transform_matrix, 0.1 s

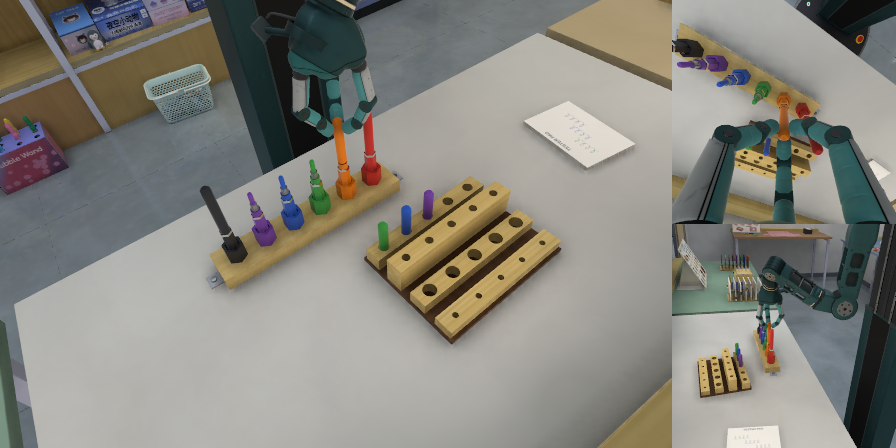R 324 -150 171, 0 0 -100, 6 100 0, 15, tips 0 -16 152, 13 8 152, -14 8 151. Camera 746 -411 546, -56 31 -77, 59 80 -11
matrix: -0.998 0.058 -0.003 0.324 0.058 0.998 0.000 -0.150 0.003 0.000 -1.000 0.171; gripper: 0.015; thumb: 0.000 -0.016 0.152; index: 0.013 0.008 0.152; middle: -0.014 0.008 0.151

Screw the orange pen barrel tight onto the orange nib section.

matrix: -0.934 -0.357 -0.002 0.324 -0.357 0.934 -0.001 -0.150 0.003 -0.001 -1.000 0.171; gripper: 0.017; thumb: 0.000 -0.017 0.152; index: 0.015 0.009 0.152; middle: -0.015 0.009 0.151
